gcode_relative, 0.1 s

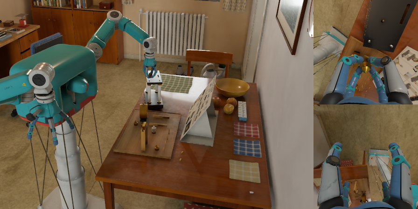R 360 -483 1209, -1 0 -100, -76 65 1, 126, tips 0 -73 123, 72 0 123, 0 72 123, -72 0 123. L 296 522 1009, 0 -1 -100, 7 100 -1, 19, tips 0 16 122, 16 0 122, 0 -16 122, -16 0 122. Base. Camera 1064 -1227 1847, -33 81 -48, 92 39 2

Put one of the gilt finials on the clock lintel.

T2 G91 G1 X-4.5 Y27.6 Z3.0 A0.1 B0.0 C11.7 S4.1
